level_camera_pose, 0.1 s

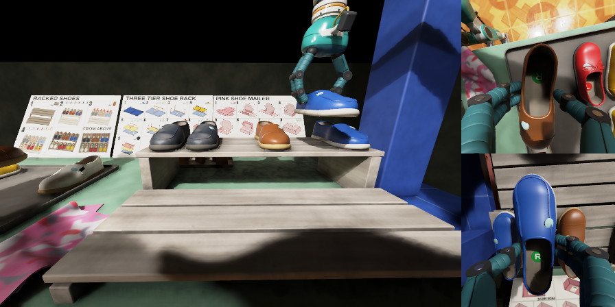R 196 -26 394, -1 100 -1, -100 -1 -1, 48, tips 0 -33 146, 12 32 146, -12 31 146. L -471 69 231, 1 99 -16, -98 4 22, 48, tips 0 33 145, 12 -32 146, -12 -34 147. Base. Head 0 15. Camera 202, 0 26 97, 100 0 0
R549493349499600499400499499048t500500500i500500500m500500500 L382517308501599484402504522048t500500500i500500500m500500500 B500500500 E500500

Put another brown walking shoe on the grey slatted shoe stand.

R547493359499600500400499499033t500526492i500479495m500480494 L396512314501599488415507552033t500474492i500520495m500521495
